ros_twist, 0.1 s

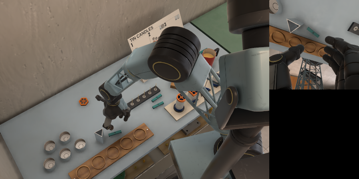R 407 421 157, 0 -1 -100, 65 -76 1, 56, tips 0 -40 176, 30 38 178, 0 39 178, -30 39 178. Base. Camera -252 494 1349, 56 -14 -81, -25 -97 0

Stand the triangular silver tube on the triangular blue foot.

twist: {linear: {x: -0.011, y: 0.218, z: -0.072}, angular: {x: 0.01, y: -0.01, z: 0.19}}
gripper: {position: 0.056}
thumb: {thumb_x: 0.000, thumb_y: 0.000, thumb_z: 0.000}
index: {index_x: 0.000, index_y: 0.000, index_z: 0.000}
middle: {middle_x: 0.000, middle_y: 0.000, middle_z: 0.000}
ring: {ring_x: 0.000, ring_y: 0.000, ring_z: 0.000}
cmd_vel: {linear: {x: 0.000, y: 0.000}, angular: {z: 0.00}}
